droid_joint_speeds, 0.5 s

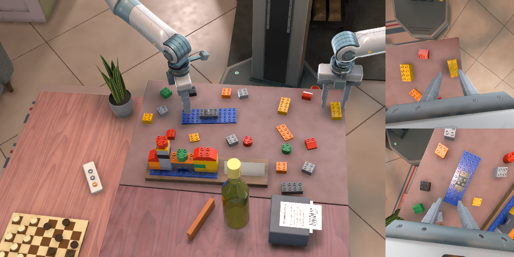R joints 95 35 -108 103 90 -74 126, 597 -158 61, 0 0 -100, 85 53 0, 50. L joints 88 62 -99 129 81 -82 79, 460 317 56, 1 0 -100, -20 98 0, 51. Torso joints 631. Base. Camera 1542 348 1323, -54 -28 -80, -35 93 -10

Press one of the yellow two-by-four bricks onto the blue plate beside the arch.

[-0.02, 0.23, -0.05, -0.09, 0.00, 0.04, -0.77, 0.61, -0.02, 0.03, -0.05, 0.01, -0.06, 0.03, 0.06, 0.61, 0.009, 0.000, 0.000, 0.000]
